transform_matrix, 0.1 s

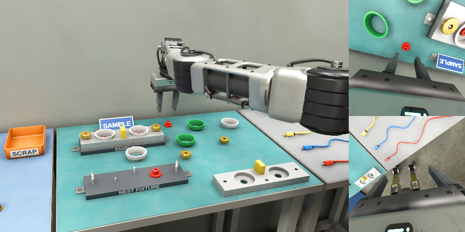R 388 -110 279, 0 0 -100, 0 -100 0, 110. L 572 508 70, 14 6 -99, -41 91 -1, 42. Base. Camera -422 438 491, 91 4 -41, 6 -100 4
right matrix: 1.000 0.000 0.000 0.388 0.000 -1.000 0.000 -0.110 0.000 0.000 -1.000 0.279; gripper: 0.110
left matrix: -0.900 -0.412 0.144 0.572 -0.408 0.911 0.059 0.508 -0.155 -0.005 -0.988 0.070; gripper: 0.042
base: 0.000 0.000 0.000

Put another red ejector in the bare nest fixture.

left matrix: -0.900 -0.412 0.144 0.573 -0.408 0.911 0.060 0.506 -0.156 -0.005 -0.988 0.062
